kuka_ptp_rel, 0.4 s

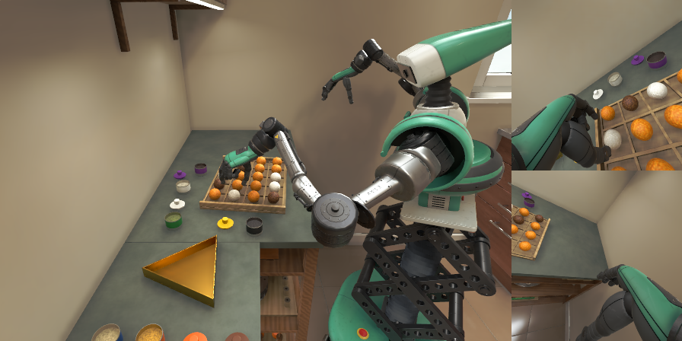R joints 122 70 -73 129 -92 95 -122, 420 -208 251, 0 0 -100, 100 0 0, 96, tips 15 -12 123, 21 106 124, 4 106 125, -13 107 122, -28 104 102. L joints 57 61 -38 114 33 -96 69, 557 350 85, 11 8 -99, -78 -61 -14, 34, tips 15 -13 125, 15 -80 125, 6 -44 74, -10 -40 66, -22 -39 60. Torso joints 205. Camera 70 963 544, 48 -74 -47, -84 -54 -1

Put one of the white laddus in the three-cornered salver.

L: PTP_REL {A1 -0.16, A2 -0.02, A3 -0.08, A4 -0.04, A5 -0.13, A6 0.17, A7 0.10}
L: GRIP(33.7)
